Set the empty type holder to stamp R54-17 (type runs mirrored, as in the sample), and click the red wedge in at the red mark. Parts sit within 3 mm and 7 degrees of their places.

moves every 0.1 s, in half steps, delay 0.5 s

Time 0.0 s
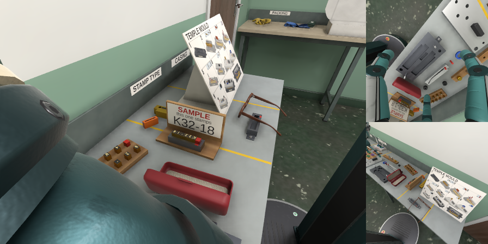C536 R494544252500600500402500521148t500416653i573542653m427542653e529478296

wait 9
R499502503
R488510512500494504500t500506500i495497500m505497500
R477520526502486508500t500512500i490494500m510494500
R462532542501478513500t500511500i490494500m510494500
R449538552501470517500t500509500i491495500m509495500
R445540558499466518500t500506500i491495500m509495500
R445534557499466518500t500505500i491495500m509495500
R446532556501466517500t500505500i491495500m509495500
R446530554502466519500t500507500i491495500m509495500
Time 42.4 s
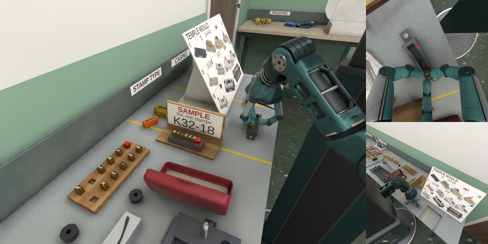C536 R557585375498600503507504400019t500482636i515509636m485509636e590560307

R400466460506500508500
R399484450507500510500
R400494447505500511500
R399500448503500512500
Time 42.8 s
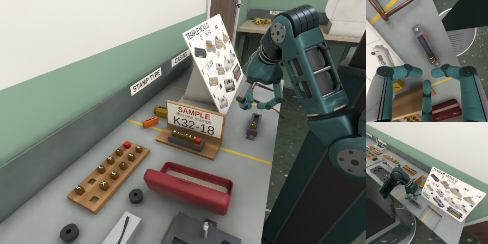C536 R549569374498600504507504400021t500481636i516509636m484509637e579560322

R395500449501500511500
R396500451497498508500
R396500451496498506500
R398500450496500506500
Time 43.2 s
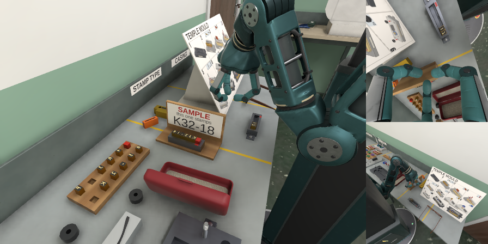C536 R529563366493599508507508401021t500481636i516509636m484509637e569559323

R399500448496500506500
R400502445495500503500
R400508445494500496500
R402522446493500490500
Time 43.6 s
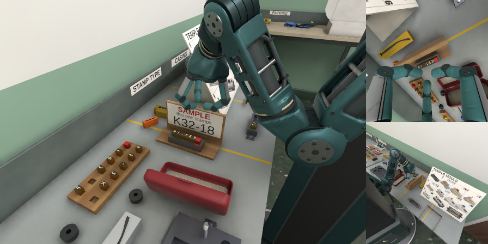C536 R507563356487599508507509401021t500481636i516509636m484509637e557556321

R409540447492498488500
R426562455494498487500
R445578468496500486500
R470576483497500488500
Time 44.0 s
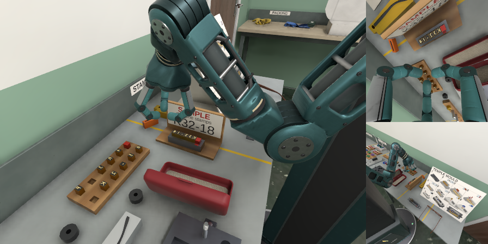C536 R486564345485599505506506400021t500481636i516509636m484509637e543549318

R489560494497500493500
R497538499
R500518500
R503506501
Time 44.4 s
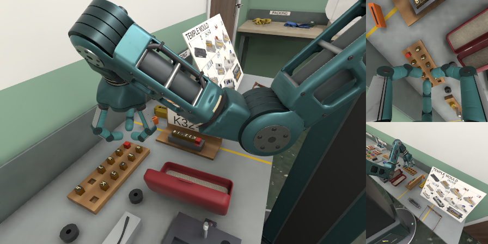C536 R469573335495600501507502400021t500481636i516509636m484509637e533542315

hold
hold
R500502500
hold
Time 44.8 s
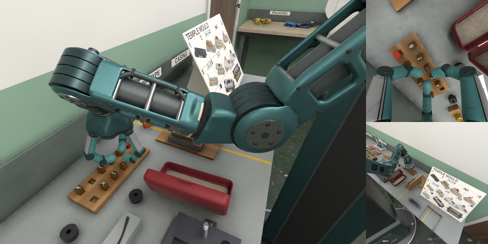C536 R466584333500600500507500400021t500481636i516509636m484509637e532542315

R500500500
hold
hold
R500512500
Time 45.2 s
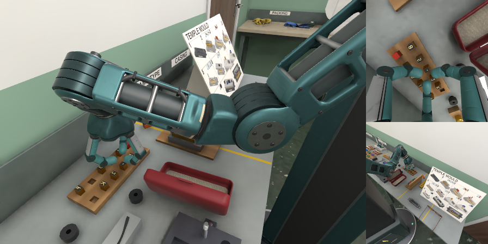C536 R466584334499600500507500400021t500481636i516509636m484509637e532542315

R500524500
R500528500
R500524500t500503500i498499500m503499500
Rt500506500i496498500m504497500
hold
Rt500500499i499500500m501499500
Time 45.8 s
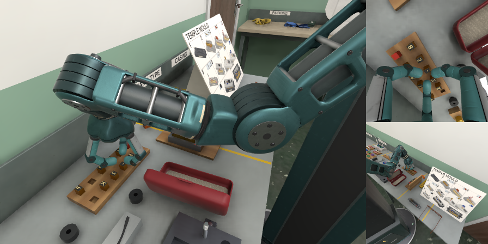C536 R466587334500600500507500400021t500481636i516509636m484509637e532542315

Rt500504497i493496496m507496495
Rt500510493i487492490m514492489
Rt500513492i484491487m516490486
R500498500t500513491m517490486
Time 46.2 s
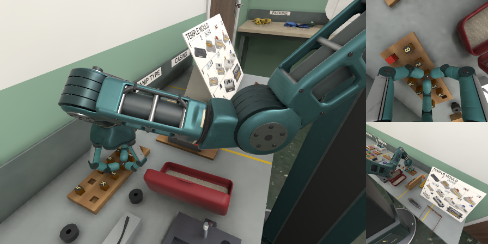C536 R466590334500600500507500400015t500485636i514508636m486508637e533543315

R500494500t500512491m516491486
R500486500t500511492i486492489m515491488
R500468500501500502500t500510493i487493490m514492489
R503448501502500504500t500509493i488493491m513493490
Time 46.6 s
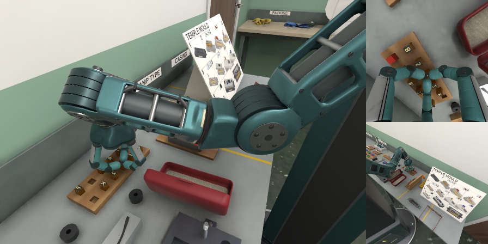C536 R466590334499600500507500400011t500486636i512507635m488507636e533543315

R510424508502500508500t500509494i489494492m512493491
R521408517501500513500t500508494m511494491
R538406531502500514500i490494493
R555416543504500514500
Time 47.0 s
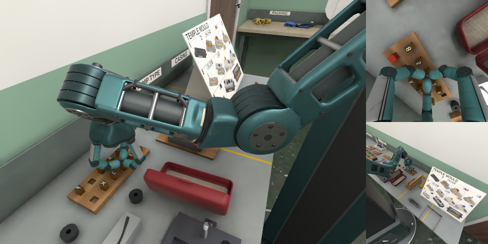C536 R466588334499600500507500400011t500486636i512507635m488507636e533542315

R572438555506500513500i491495493m510494492
R581458561508500512500
R589478564t500507495
R591490564505500502500i491495494
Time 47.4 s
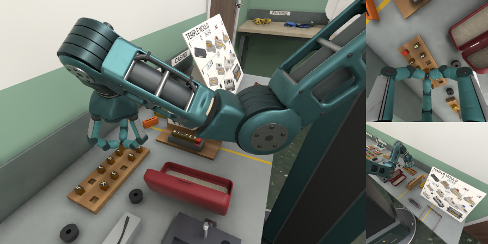C536 R470569337491600501507502400011t500486636i512507635m488507636e535544316

R594498560505500497500
R597500557505502496500
R600500553504502494500
R600500553504500494500
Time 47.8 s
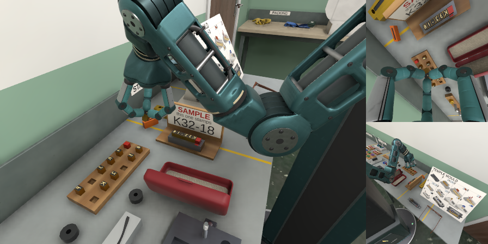C536 R486560349483598505507507400011t500486636i512507636m488507636e544550321

R601500550503500492500
R601500550503500492500
R601500550500500491500i492496494m509495493
R601502550498500490500
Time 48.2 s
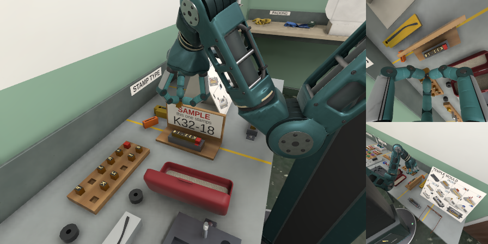C536 R506559361484598508506509401011t500486636i512507636m488507636e556555325

R599510547495502489500
R600522540492502488500
R597540528490500489500
R590558513489500490500
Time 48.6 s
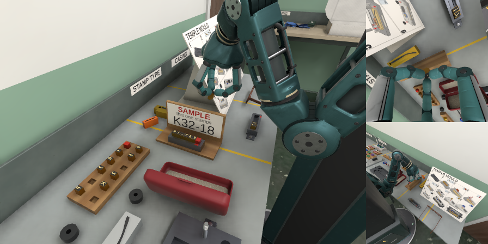C536 R527559371489599509507510401011t500486636i512507636m488507636e567558327

R570576498492500493500
R549586491
R527578492
R511560495
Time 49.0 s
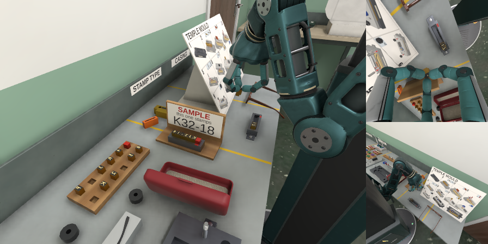C536 R545562379495600505507505400011t500486636i512507636m488507636e573559328

R500534500500500500500
R498516501
R499506503
hold
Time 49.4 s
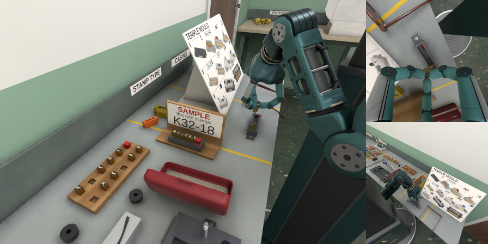C536 R559578378500600499507499400011t500486636i512507636m488507636e584561317

hold
hold
hold
R498502496499500498500
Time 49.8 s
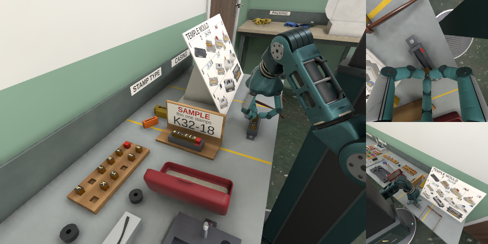C536 R559585378500600499507499400011t500486636i512507636m488507636e587561311

R499504494497500497500
R499508494
R500508496
R501510497
R500510500
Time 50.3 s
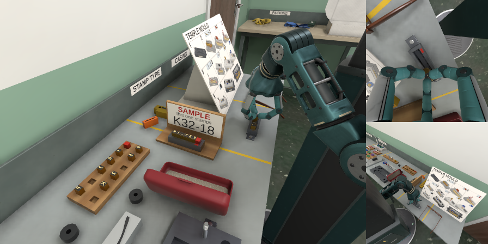C536 R559585378500600499507499400011t500486636i512507636m488507636e588561311

R500508500
R499504498t500505496i494497496m507496495
Rt500502499i498499499m503499499
Rt500499500i501500500m499500500
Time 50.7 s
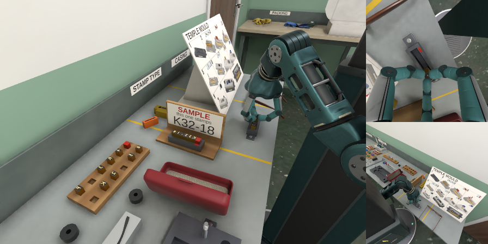C536 R559587377501600498507498400011t500486636i512507636m488507636e588560310

R500500500t500498500i501501500m499501500
Rt500498500i502501500m498501500
Rm498501500
Rt500499500i502501500
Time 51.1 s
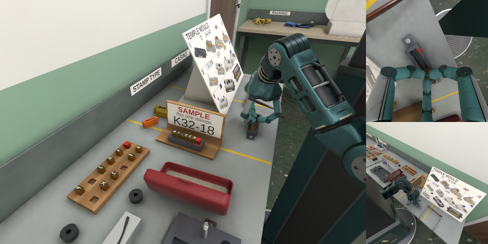C536 R559588377501600498507498400011t500486636i512507636m488507636e588560309

hold
R500498500
hold
R500498500
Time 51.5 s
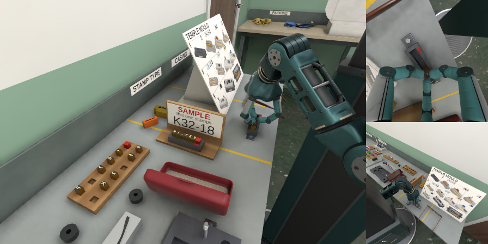C536 R559588377501600498507498400014t500484636i513507636m487508636e588560309

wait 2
R500484500t500497500i502501500m497502500
R497466499
R487440501
R474422501
R454416495503500501500
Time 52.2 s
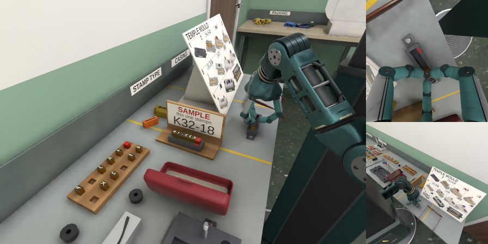C536 R559588377501600498507498400016t500483636i514508636m486508636e588560310

R434426486506500504500
R418444474508500507500
R407462466507500510500
R404478459507500510500
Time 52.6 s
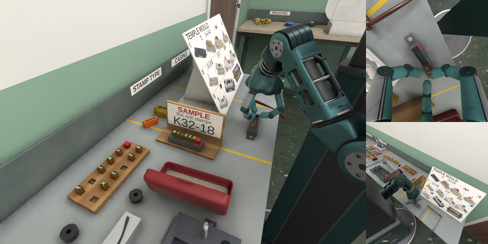C536 R557579377501600498507498400022t500481636i516509636m483510636e584561317

R403490457505500511500
R401498458503500512500
R398500461501500511500
R397500464497498508500
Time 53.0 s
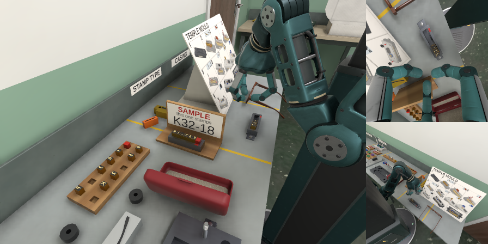C536 R543565374497600503507504400022t500481636i516509636m483510636e574559325

R398500466495498504500
R398500466495500503500
R398500466
R396500467495500498500
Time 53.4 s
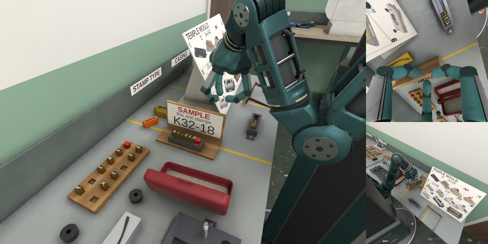C536 R523563365490599507507508401022t500481636i516509636m483510636e565558324

R396500467492498493500
R396504467490498489500
R399512467491500486500
R402526470493500485500
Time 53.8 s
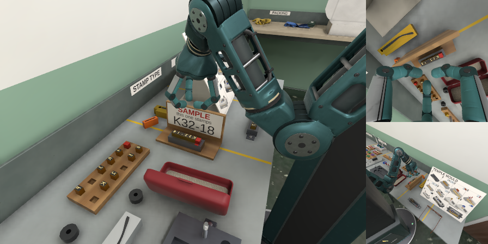C536 R501563358488599504507505400022t500481636i516509636m483510636e552553324

R410542471494500487500
R427564476497500493500
R448578482498500496500
R473574490
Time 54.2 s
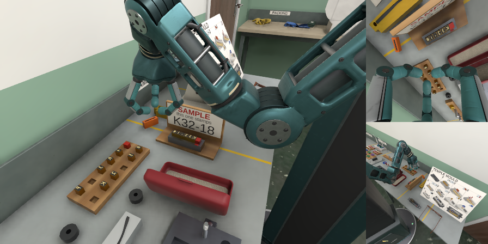C536 R480564351494600499508500400022t500481636i516509636m483510636e535544324

R490556498
R501534502
R501518502
hold
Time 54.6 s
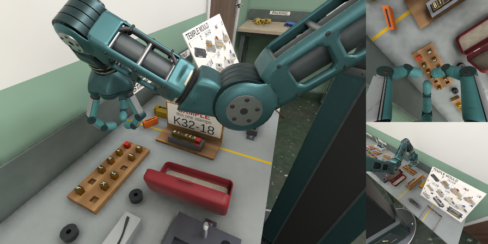C536 R463574346503600496507496400022t500481636i516509636m483510636e525535322

R500504500
hold
hold
hold
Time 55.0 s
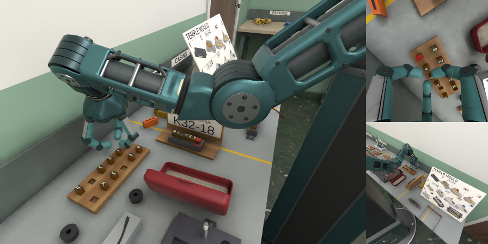C536 R461584345503600496507495400022t500481636i516509636m483510636e525535322

R503512501502500499500
R503524501504500498500
R502528499504500498500
R499520498t500503500i498499500m502499500
